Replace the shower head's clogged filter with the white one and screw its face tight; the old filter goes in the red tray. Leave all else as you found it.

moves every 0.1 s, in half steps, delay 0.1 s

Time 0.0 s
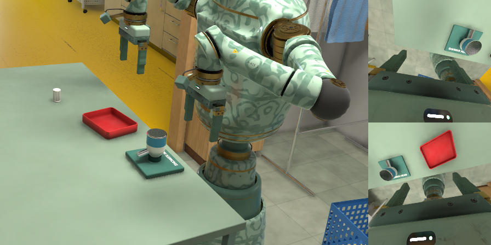C525 R475626599500600501450500587110e454563668 L524636526499600500450499587110e592598503

hold
B500500506
B500500521
B500500539
B500500552
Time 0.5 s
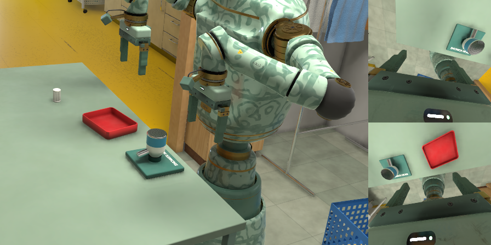C525 R477626594501600501445500584110e452563661 L531636524499600500445499584110e600598505

B500500556
B500500551
L500498503 B500500537
B500500518
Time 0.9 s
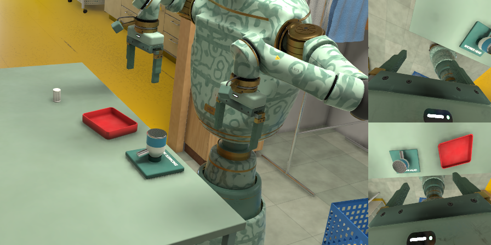C525 R486626581500600501434499575110e451563644 L549636519499600500434499575110e619598511

hold
R500498503
hold
hold
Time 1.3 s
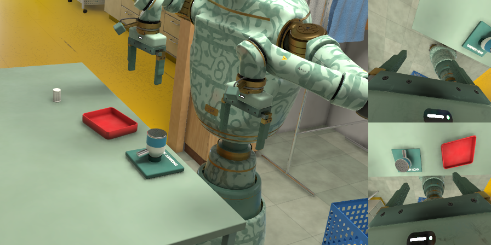C525 R486626581500600501433500574110e451563643 L549636519499600500433499574110e620598511

hold
hold
R494502512 L495498504500522500467
R487506527 L490498507500548500500
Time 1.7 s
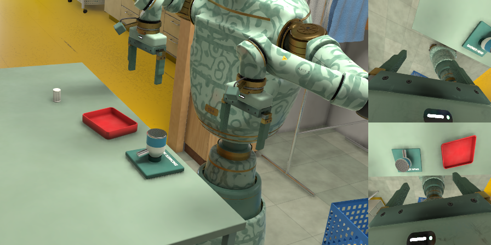C525 R486626581500600501433499574110e450563644 L549636519499600500437499578105e620598511

R477512544 L484500512500578500500
R471516556 L479500518500598500500
R465518565 L474498522502608499500
R462520567498500501500 L469498522502610499500
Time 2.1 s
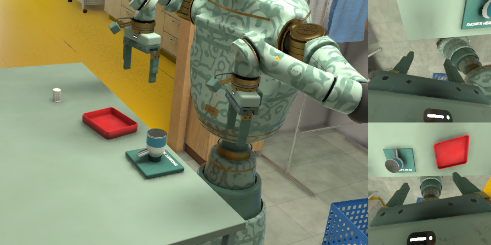C525 R480629592500600501433500574110e445565655 L545636523499600501498499600077e614602510

R465518565 L462500525500610500500e453508493
R469516560 L457498529500608500500e451496491
R476512545 L455498530500608500500e445492493
R485508531 L455498533500610500500e446496494
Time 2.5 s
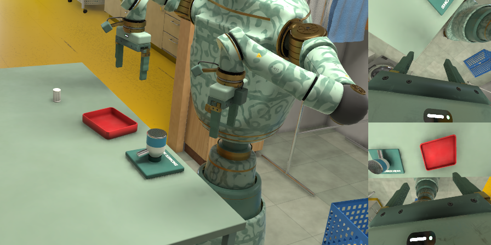C525 R473633604500600499433500574110e442568669 L536636529500600501571499571077e603602508

R493504515 L455498533501610502500e444496498
L454498531501610502500e441498501
L454498531501610502500e442498502
R500498500 L452498533500610500500e442498505
